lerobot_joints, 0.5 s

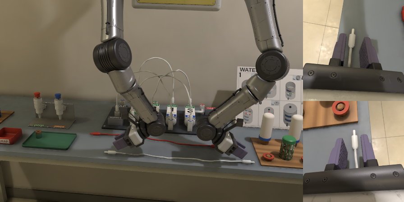R joints -28 21 -65 71 -33 -100 -6, -100 -285 46, 5 -84 -54, -100 -6 -1, 29. L joints -41 -4 -28 65 -68 -87 -19, -105 199 47, -2 84 -54, 100 3 0, 28. Torso joints 633. Base. Camera -1172 -33 678, 92 9 -38, 11 -99 2
{"right_j1.pos": -27.8, "right_j2.pos": 20.8, "right_j3.pos": -64.8, "right_j4.pos": 70.7, "right_j5.pos": -33.0, "right_j6.pos": -100.2, "right_j7.pos": -6.2, "right_grip.pos": 30, "left_j1.pos": -41.0, "left_j2.pos": -3.6, "left_j3.pos": -28.3, "left_j4.pos": 64.8, "left_j5.pos": -67.7, "left_j6.pos": -87.1, "left_j7.pos": -19.1, "left_grip.pos": 30, "t1.pos": 632.7, "forward.pos": 0.0, "left.pos": 0.0, "turn_left.pos": 0.0}

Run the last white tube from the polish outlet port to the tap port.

{"right_j1.pos": -25.5, "right_j2.pos": 18.8, "right_j3.pos": -62.9, "right_j4.pos": 61.8, "right_j5.pos": -31.0, "right_j6.pos": -93.8, "right_j7.pos": -4.0, "right_grip.pos": 30, "left_j1.pos": -36.7, "left_j2.pos": -3.1, "left_j3.pos": -27.1, "left_j4.pos": 55.8, "left_j5.pos": -66.5, "left_j6.pos": -83.2, "left_j7.pos": -15.5, "left_grip.pos": 30, "t1.pos": 632.7, "forward.pos": 0.1, "left.pos": -0.1, "turn_left.pos": 0.0}
